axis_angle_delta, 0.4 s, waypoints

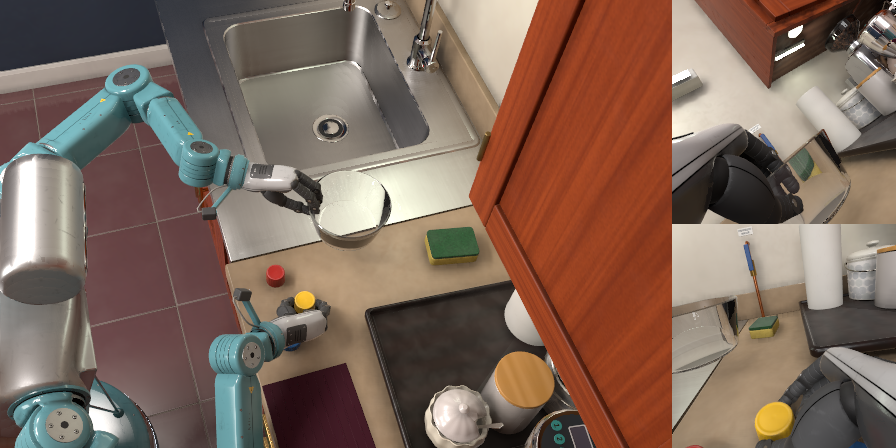R 587 -83 17, 27 73 -63, 94 -35 0, 22, tips 15 20 124, 15 70 125, 6 44 74. L 638 64 100, 62 -34 -71, -66 26 -70, 0, tips 15 -40 124, 21 -57 124, 4 -54 125. Camera 352 -705 1266, 23 51 -83, 95 -31 7

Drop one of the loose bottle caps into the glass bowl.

right position: 0.7 0.7 4.9; rotation: 0.08 0.00 1.00 5.9; gripper: 0.6; thumb: 0.1 1.5 -0.3; index: 0.2 -1.3 -0.3; middle: 0.0 0.0 -0.5
left position: 0.0 0.0 0.1; rotation: -0.34 -0.94 -0.01 0.5; gripper: 0.0; thumb: 0.2 -1.7 -0.6; index: -0.1 0.7 -0.2; middle: 0.1 0.8 -0.5
